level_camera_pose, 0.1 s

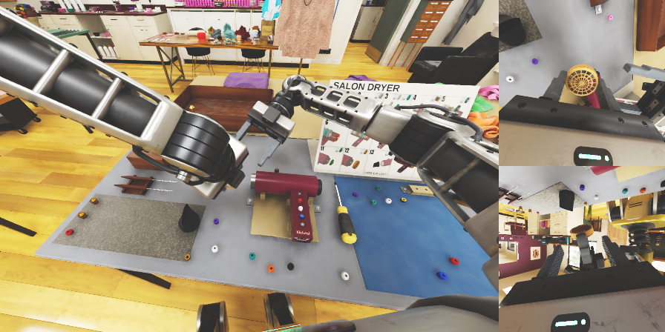R -3 277 305, -59 43 -68, 80 25 -54, 72. L -47 308 254, 7 87 50, 59 -44 68, 56. Base. Head -8 47. Camera 456, 0 73 68, 100 0 0
R499569326441543432580525446072 L488577314507587550559456568056 B500500500 E500500

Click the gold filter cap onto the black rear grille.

R497571324441543432580525446072 L488577314507587550559456568050
